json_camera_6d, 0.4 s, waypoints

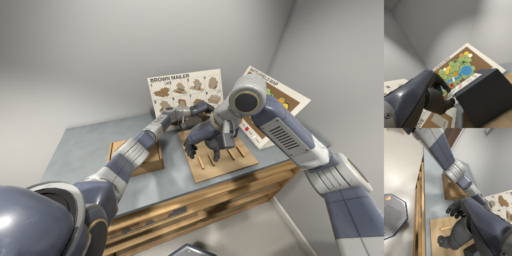R 37 89 440, 17 76 63, -93 -10 36, 60, tips 15 9 124, 21 84 126, 4 84 125, -13 85 122, -28 87 109. L 117 -69 770, 77 32 56, -60 68 43, 6, tips 16 -32 124, 16 -64 125, 6 -44 75, -10 -40 66, -21 -39 60. Base. Head 17 43. Camera 1418, 0 -73 -68
{"right": {"position": [0.037, 0.089, 0.440], "rotation": [-0.334, 0.644, -0.689, -0.928, -0.095, 0.360], "gripper": 0.060, "thumb": [0.015, 0.009, 0.124], "index": [0.021, 0.084, 0.126], "middle": [0.004, 0.084, 0.125], "ring": [-0.013, 0.085, 0.122], "little": [-0.028, 0.087, 0.109]}, "left": {"position": [0.117, -0.069, 0.770], "rotation": [0.240, 0.666, -0.707, -0.597, 0.675, 0.434], "gripper": 0.006, "thumb": [0.016, -0.032, 0.124], "index": [0.016, -0.064, 0.125], "middle": [0.006, -0.044, 0.075], "ring": [-0.010, -0.040, 0.066], "little": [-0.021, -0.039, 0.060]}, "base": [0.000, 0.000, 0.000], "head": [0.298, 0.748]}

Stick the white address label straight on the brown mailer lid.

{"right": {"position": [0.037, 0.089, 0.440], "rotation": [-0.340, 0.641, -0.688, -0.925, -0.099, 0.366], "gripper": 0.060, "thumb": [0.015, 0.009, 0.124], "index": [0.021, 0.084, 0.125], "middle": [0.004, 0.085, 0.125], "ring": [-0.012, 0.085, 0.122], "little": [-0.028, 0.087, 0.109]}, "left": {"position": [0.117, -0.069, 0.770], "rotation": [0.240, 0.661, -0.711, -0.598, 0.678, 0.427], "gripper": 0.000, "thumb": [0.015, -0.038, 0.124], "index": [0.016, -0.057, 0.125], "middle": [0.006, -0.044, 0.075], "ring": [-0.010, -0.040, 0.066], "little": [-0.021, -0.039, 0.060]}, "base": [0.000, 0.000, 0.000], "head": [0.292, 0.750]}
